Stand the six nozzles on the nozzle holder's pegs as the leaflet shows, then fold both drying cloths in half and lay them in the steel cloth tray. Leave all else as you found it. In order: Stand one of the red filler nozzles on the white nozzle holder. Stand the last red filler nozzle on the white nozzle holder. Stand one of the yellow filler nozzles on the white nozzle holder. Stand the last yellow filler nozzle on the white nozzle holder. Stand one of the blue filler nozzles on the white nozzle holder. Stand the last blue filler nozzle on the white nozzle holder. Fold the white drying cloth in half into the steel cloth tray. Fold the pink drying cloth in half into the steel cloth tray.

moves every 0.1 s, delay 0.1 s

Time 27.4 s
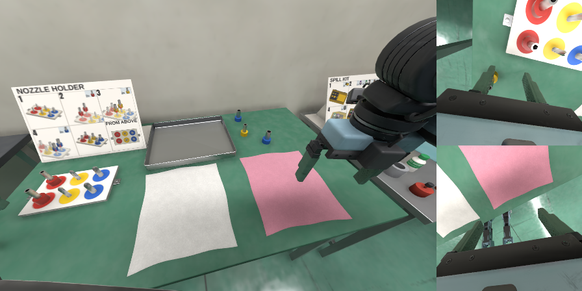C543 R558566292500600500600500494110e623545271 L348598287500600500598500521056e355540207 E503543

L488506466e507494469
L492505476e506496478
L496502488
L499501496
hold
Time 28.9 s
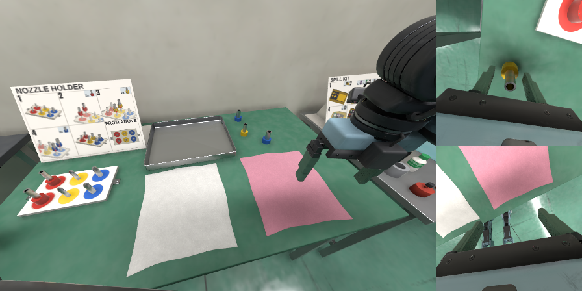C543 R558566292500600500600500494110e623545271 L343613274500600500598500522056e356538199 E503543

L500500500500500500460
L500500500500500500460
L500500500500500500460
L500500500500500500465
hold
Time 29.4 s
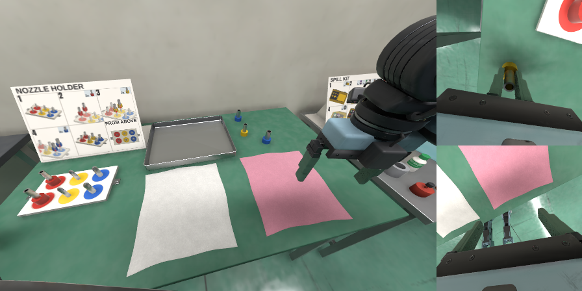C543 R558566292500600500600500494110e623545271 L343613274500600500598500522018e356538199 E503543

L500500500
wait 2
L500487500
L501472501e501501496
L503459506e500502499
L506454513e498501507
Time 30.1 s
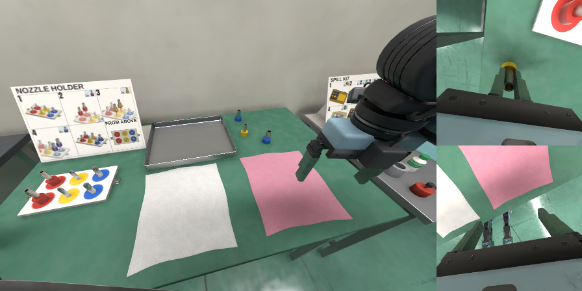C543 R558566292500600500600500494110e623545271 L344603275500600501598500522018e357539198 E503543

L512460526e494504523
L518471537499501500500
L521484545
L522494549
L523499550
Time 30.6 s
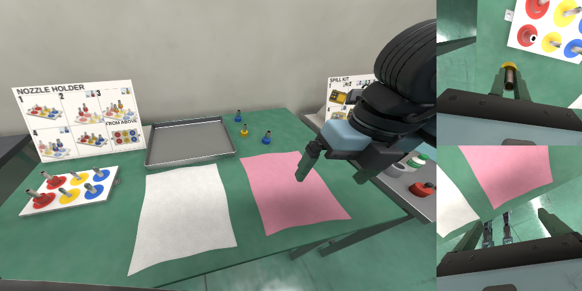C543 R558566292500600500600500494110e623545271 L353590295500600500598500521018e354542217 E503543

L524501550
L523501549
L523500549
L523502549
L521505546
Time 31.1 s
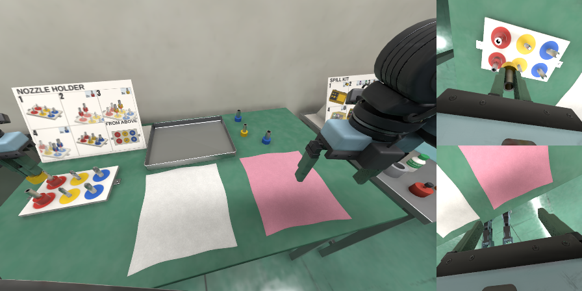C543 R558566292500600500600500494110e623545271 L366590321500600499598500521018e357547245 E503543

L515513532
L508518516
L502513505
hold
hold
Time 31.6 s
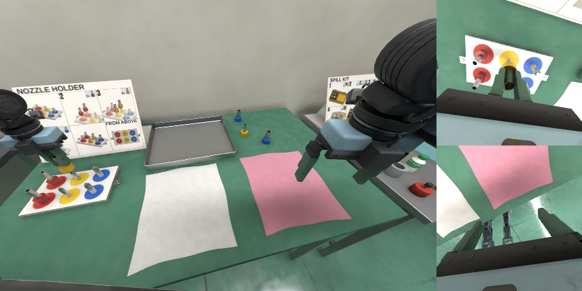C543 R558566292500600500600500494110e623545271 L370596330500600500598500521018e361550254 E503543

hold
L501505499
L501509498
L501513498
L500515499
L500518500
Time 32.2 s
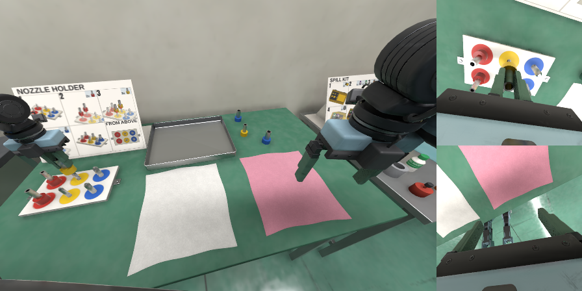C543 R558566292500600500600500494110e623545271 L371601330500600500598500521018e360551253 E503543

L500520500
L500521500
L500519500e500501501
L500512500
hold
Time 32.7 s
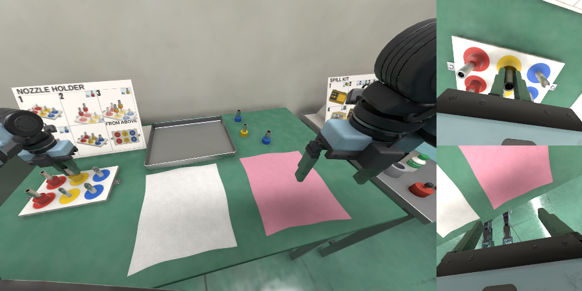C543 R558566292500600500600500494110e623545271 L371611330500600500598500521018e360552253 E503543

hold
hold
L500500500499500500517
hold
hold
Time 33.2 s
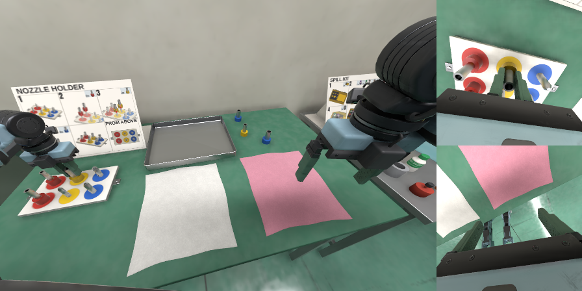C543 R558566292500600500600500494110e623545271 L371611330500600499598500521027e360552253 E503543

hold
L500499500
L500491500
L500481500
L500472500
L500468500
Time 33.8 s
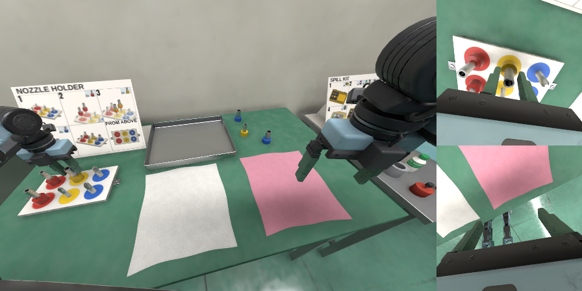C543 R558566292500600500600500494110e623545271 L371607330500600499598500521035e360551253 E503543

L500472500
L500479500
L500489500
hold
hold
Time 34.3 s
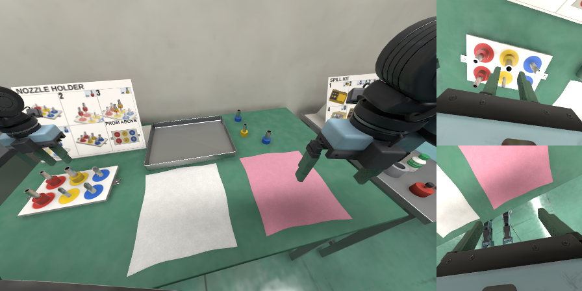C543 R558566292500600500600500494110e623545271 L370594330500600499598500521035e360549253 E503543

hold
B501500505
B502500513
B503499523
B504499533
B505499542
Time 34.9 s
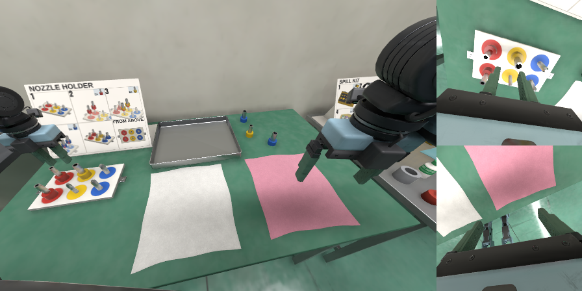C543 R558566292500600500600500494110e624545270 L370594330500600499598500521035e361549255 E503543

B507499550
B508499557
B509499564
B509499569
B510499574
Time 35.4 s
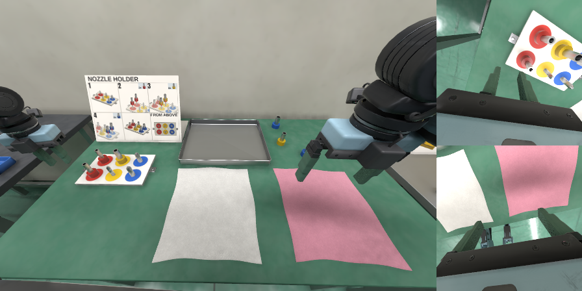C543 R558566292500600500600500494110e625545268 L370594330500600499598500521035e362549257 E503543

B510499578
L500500500 B511499580
B511499581
B511499582
B510499581
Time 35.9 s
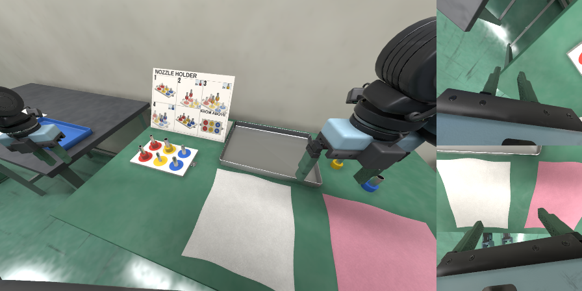C543 R558566292500600500600500494110e623545271 L370594330500600499598500521035e360549253 E503543

B510498579
B510498575
B510499570
B509499565
B508499559
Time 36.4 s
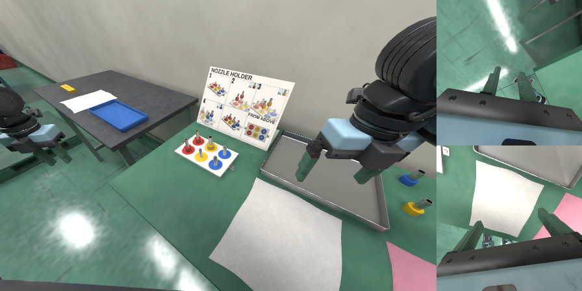C543 R558566292500600500600500494110e623545271 L371594330500600499598500521035e360549253 E503543

B507499552
B506499543
B504499535
B503500525
B502500516
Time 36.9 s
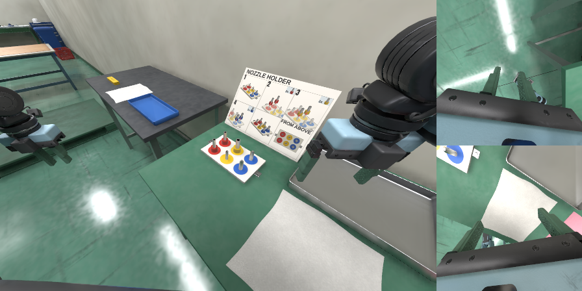C543 R558566292500600500600500494110e624545270 L371594330500600499598500521035e361549255 E503543

hold
hold
hold
hold
hold
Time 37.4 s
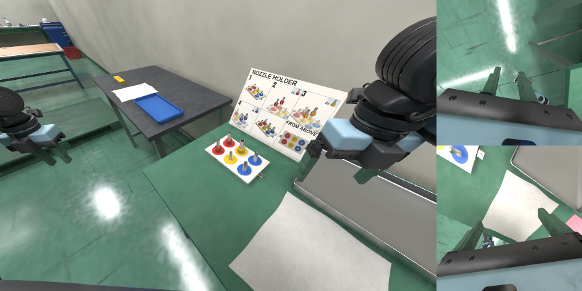C543 R558566292500600500600500494110e623545271 L370594330500600499598500521035e360549254 E503543

R511503497500502500460e511498488
R524507494500504500460e523493473
R537511490500506500460e531493459
R544513487500508500461
R547514486500508500500
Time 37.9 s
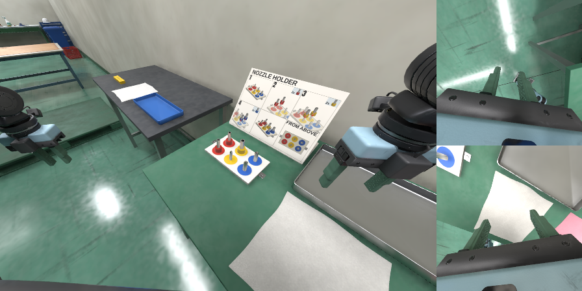C543 R572570288500600500599500486066e635543256 L370594330500600499598500521035e360549254 E503543

R548514487500508500500
R548514487500508500500
R548514487500509499500
R548514486500509499500
R548514486500508500500
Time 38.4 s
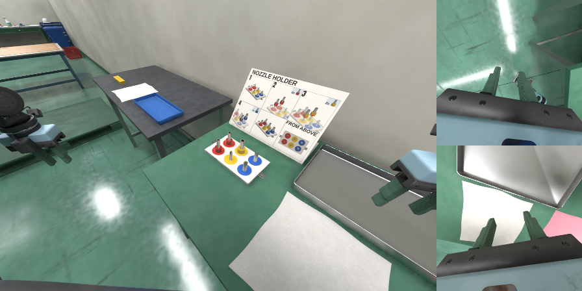C543 R598578281500600500595500470056e645545226 L370594330500600499598500521035e360549253 E503543

R548514486500508500500
R548514487500508499500
R548514487500509499500e498494458
R548514487500509500500e496496464
R548514487500508500500
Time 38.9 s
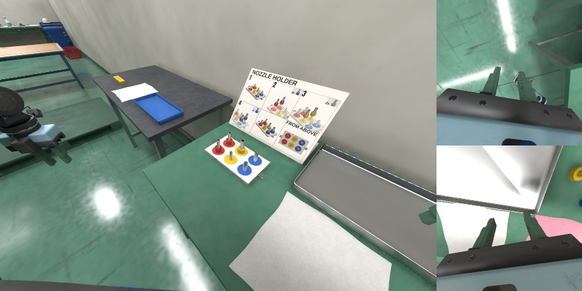C543 R621585274500600500590500457056e646541205 L371594330500600499598500521035e360549253 E503543

R548514486500508499500
R547514486500508499500
R548514486500509500500
R548515487500509500500e496498486
R547514487500508499500e498502493
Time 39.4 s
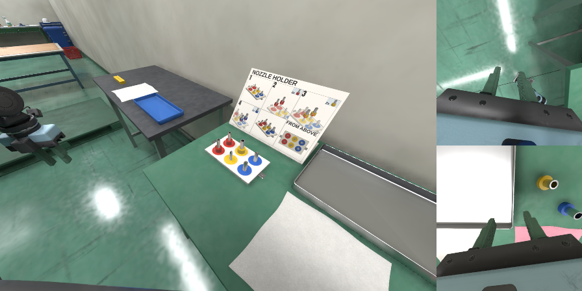C543 R649593266499600500582500442056e643538190 L370594330500600499598500521035e360549253 E503543

R546514487500508499500
R544513488500508500500
R536511490500506500500
R526508493500504499500
R513504496500503499500
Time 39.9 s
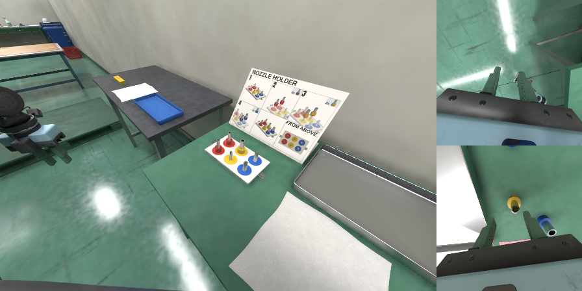C543 R669599260499600500574500433056e642538189 L370594330500600499598500521035e360549253 E503543

hold
R500500500500500500500
hold
hold
R500509501
R501518501
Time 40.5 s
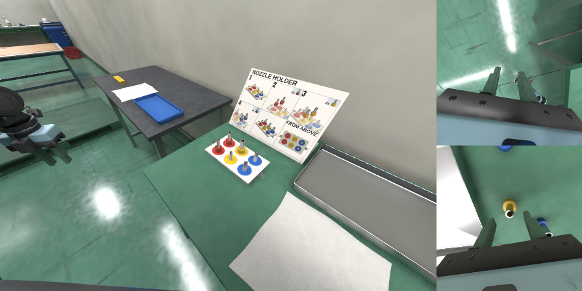C543 R671601260500600500573500432056e642538190 L371594330500600499598500521035e360549254 E503543

R502523501
R502524501
R502523501e501505503
R502519501
R501511501501500499500
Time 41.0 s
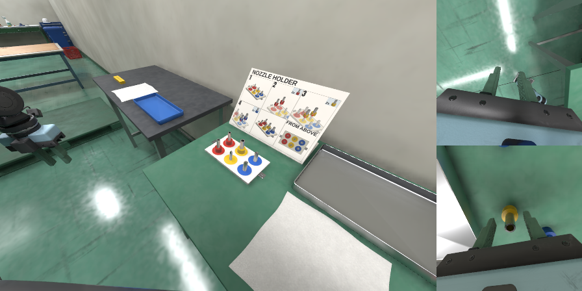C543 R672612260500600500573500432056e643539192 L371594330500600499598500521035e360549253 E503543

hold
hold
R500500500500500500460
R500500500500500500460
R500500500500500500460
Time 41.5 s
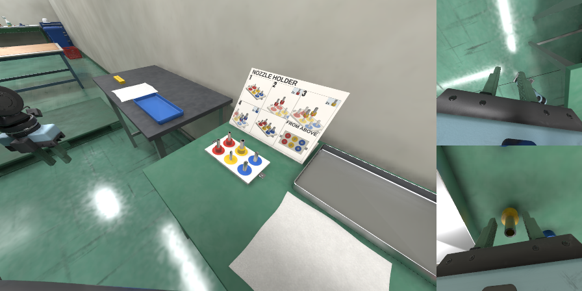C543 R672614260501600500573500432038e643540192 L370594330500600499598500521035e360549253 E503543

R500500500500500500462
hold
R500500500
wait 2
R500486500
R499471500
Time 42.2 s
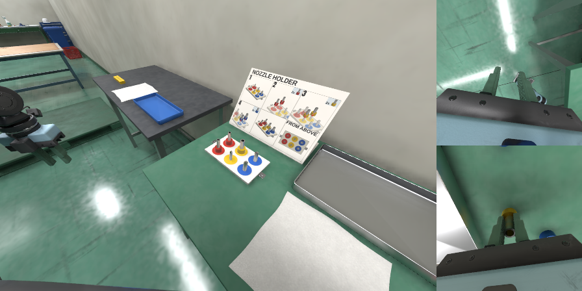C543 R672613260500600500573500432018e643539192 L370594330500600499598500521035e360549253 E503543

R495458502
R488453506
R476458514e501501503
R465469521e503504509
R458482526500501501500e505506517
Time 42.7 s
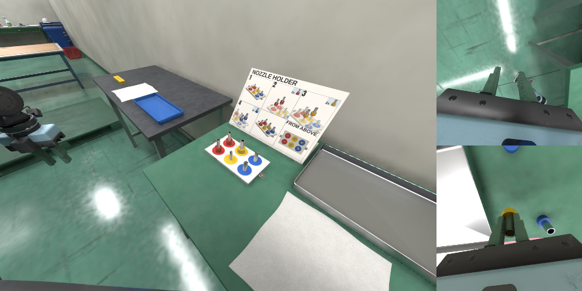C543 R667594263501600501573500432018e643538191 L371594330500600499598500521035e360549254 E503543

R454492528
R452498528
R452500528
R452501528500501500500
R451500529
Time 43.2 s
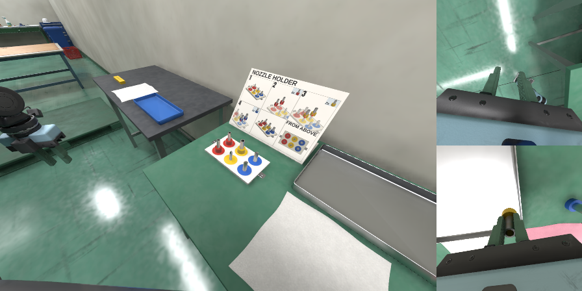C543 R640589280500600500573500431018e646542206 L371594330500600499598500521035e360549254 E503543

R452500528
R452500528500500501500
R452500528
R452500529
R452500528500501500500e490508549
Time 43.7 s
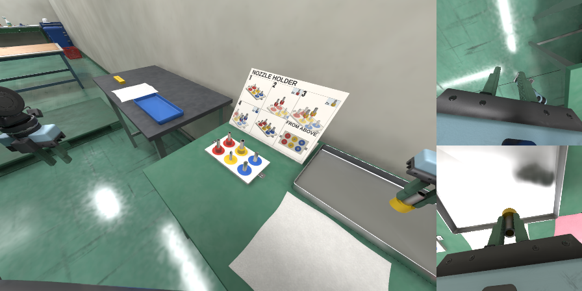C543 R614589295500600500572500431018e645547229 L370594330500600499598500521035e360549254 E503543

R451500528
R451500528
R451501528500501501500
R452500528
R452500528
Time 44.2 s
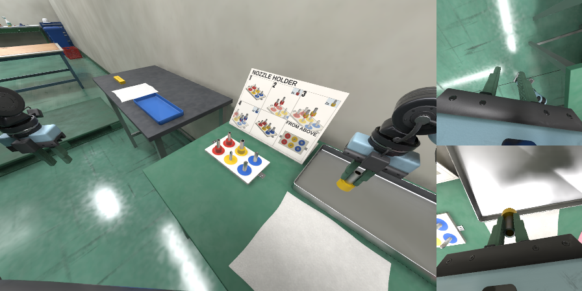C543 R588589310500600499571500429018e635552256 L371594330500600499598500521035e360549254 E503543

R451499528e469501544
R451499528e467497541
R451500528e466490538
R452500527500501500500e464490535
R452499527e460494533
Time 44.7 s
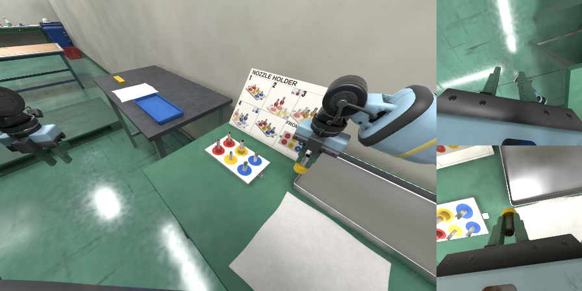C543 R562589325500600499571499429018e616549278 L370594330500600499598500521035e360549253 E503543

R452500527
R451501528
R451500528501501501500
R452500527
R452501527
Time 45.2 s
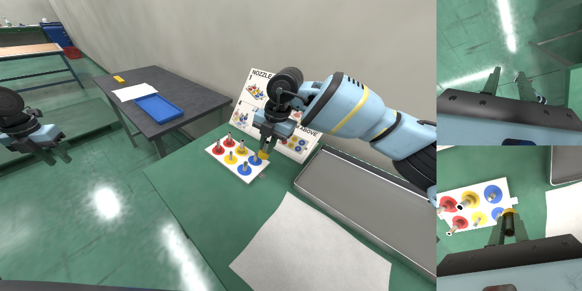C543 R539589339500600499569500428018e596548290 L371594330500600499598500521035e360549253 E503543

R452502527500500500500
R456505525
R469513517
R484519509
R496514504
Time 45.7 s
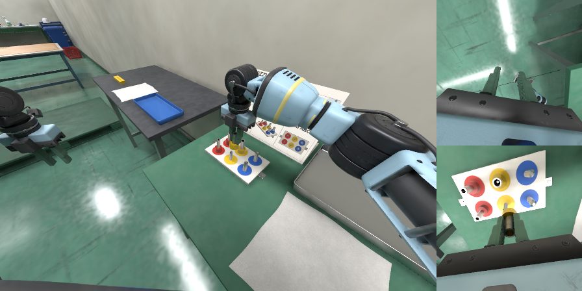C543 R516593352500600500569500428018e567547297 L371594330500600499598500521035e361549254 E503543

hold
R500500500
hold
R500501500
R501504500
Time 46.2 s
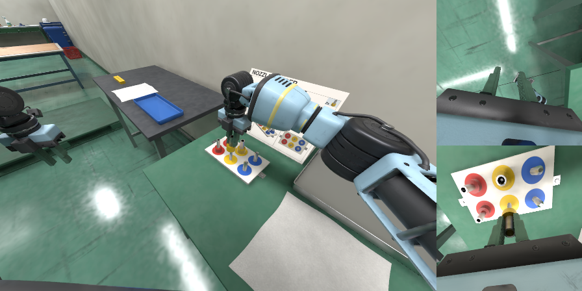C543 R515595353500600500569500428018e567548297 L371594330500600499598500521035e360549254 E503543

R502508501
R502509501
R501509500
R500512500
R499516500
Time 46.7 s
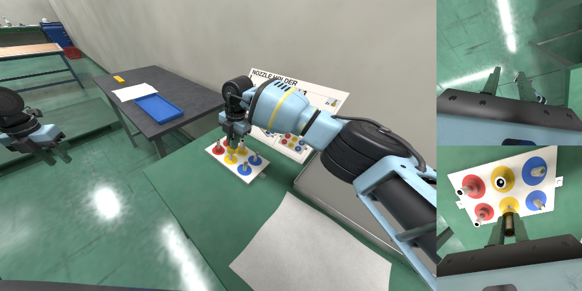C543 R516599353500600500569500428018e567550297 L371594330500600499598500521035e360549253 E503543

R499519500
R499519500
R500518499
R500516499
R499510500
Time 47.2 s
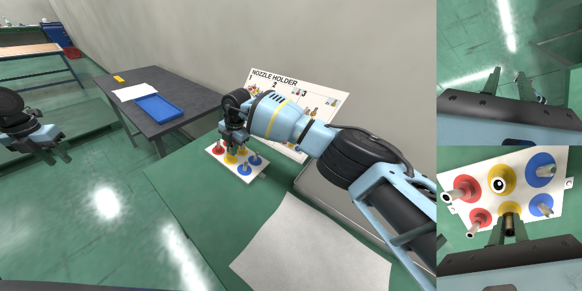C543 R516609353500600500569500428018e567556297 L370594330500600499598500521035e360549253 E503543

hold
hold
R500500499500501501517
hold
R500500500499500500500
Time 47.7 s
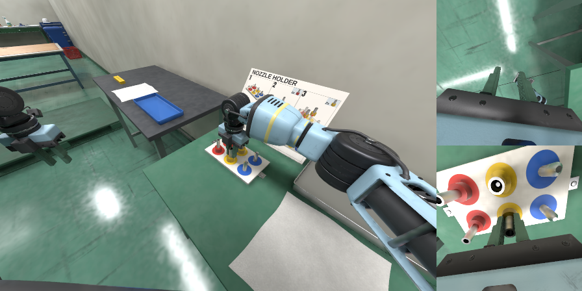C543 R515611353500600500569500427034e567556297 L371594330500600499598500521035e360549253 E503543

hold
R500498500500500500500
R501487500
R502474500500500500521
R507463498
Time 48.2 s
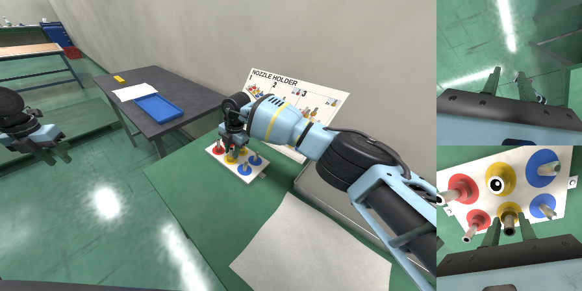C543 R516607353500600500569500427036e567553297 L370594330500600499598500521035e360549253 E503543

R516461494500501500500
R531474489
R544491484500502500500
R552501481500503500500
R552502480
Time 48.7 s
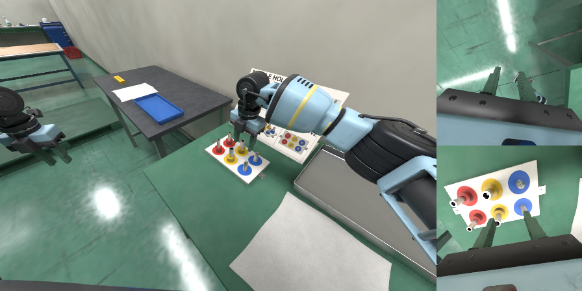C543 R530594348500600500567501426056e588549293 L371594330500600499598500521035e360549254 E503543

R551503480499502500500
R550503480499503500500
R551503480
R551502481500502500500
R551502481500503500500
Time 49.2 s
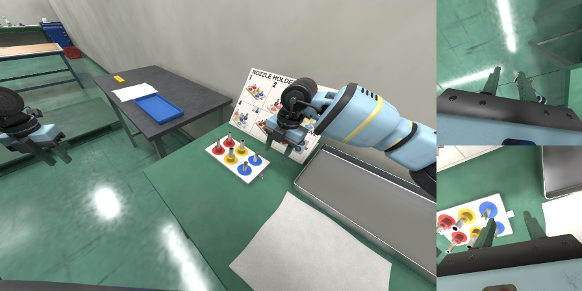C543 R558596336499600500564501423056e613551280 L370594330500600499598500521035e360549253 E503543

R551502480499503499500
R551502480499502499500
R551502480500502500500
R551502480500502500500
R551502480499502500500
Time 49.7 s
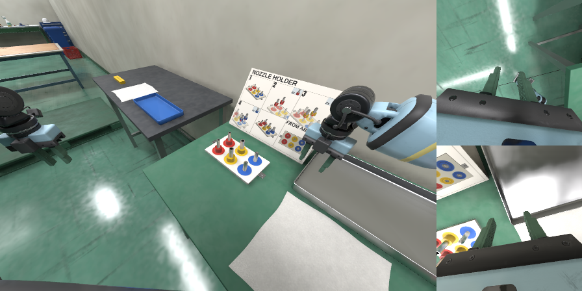C543 R585597325499600500560501420056e631552262 L371594330500600499598500521035e360549253 E503543

R551501480499503500500
R550502480
R551502480500502500500
R551502480500503500500
R550501480
